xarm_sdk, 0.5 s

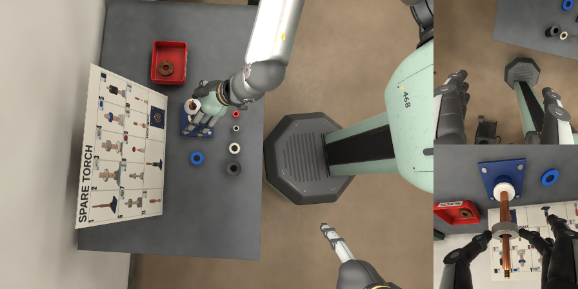R 602 -136 179, 56 -9 -82, 14 99 -1, 45, tips 0 -33 145, 23 78 145, 0 30 146, -23 78 145. L 339 277 345, 0 0 -100, 0 -100 0, 126, tips 0 76 145, 23 -74 147, 0 -74 147, -23 -74 147. Base. Camera 556 78 880, -1 -14 -99, -100 9 0
right.set_servo_cartesian([601.8, -135.6, 178.8, -179.5, 34.8, 172.1])
right.set_gripper_position(302)
right.move_thumb(0.0, -32.8, 144.7)
right.move_index(23.0, 77.8, 144.7)
right.move_middle(0.0, 29.7, 146.1)
right.move_ring(-23.0, 78.2, 145.2)
left.set_servo_cartesian([339.0, 276.5, 344.7, 180.0, 0.1, 0.0])
left.set_gripper_position(850)
left.move_thumb(0.0, 75.7, 144.9)
left.move_index(23.0, -74.1, 146.5)
left.move_middle(0.0, -74.1, 146.5)
left.move_ring(-23.0, -74.1, 146.5)
base.move(0.0, 0.0, 0.0)

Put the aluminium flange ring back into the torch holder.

right.set_servo_cartesian([601.6, -135.7, 127.9, -179.5, 34.8, 172.2])
right.set_gripper_position(204)
right.move_thumb(0.0, -23.4, 142.8)
right.move_index(23.0, 77.9, 144.6)
right.move_middle(0.0, 17.1, 143.2)
right.move_ring(-23.0, 78.4, 145.2)
left.set_servo_cartesian([338.9, 276.6, 344.7, 180.0, 0.1, 0.0])
base.move(0.0, 0.1, 0.0)
